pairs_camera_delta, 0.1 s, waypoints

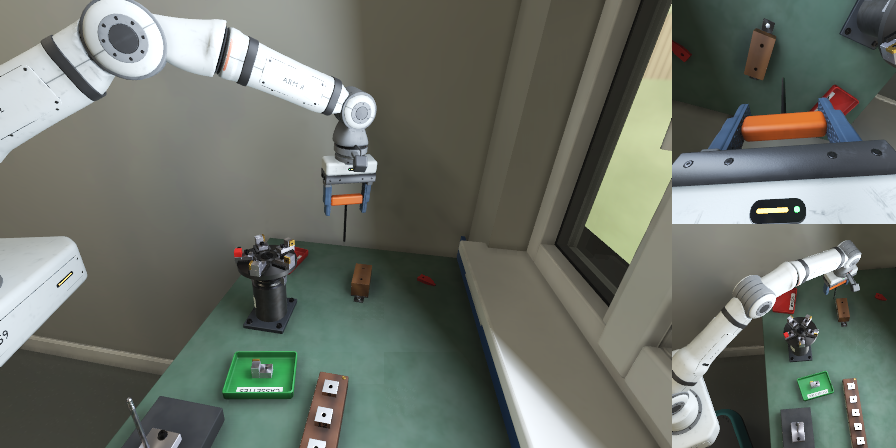R 22 -37 751, -6 84 54, -96 9 -25, 75. Base. Camera 514, 2 -90 -43

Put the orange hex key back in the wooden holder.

position x=+30 y=+21 z=+29 rotation rx=-0.9 ry=+21.5 rz=+9.9 grip=-10 | base forward=-1 left=+0 turn_left=+0.0
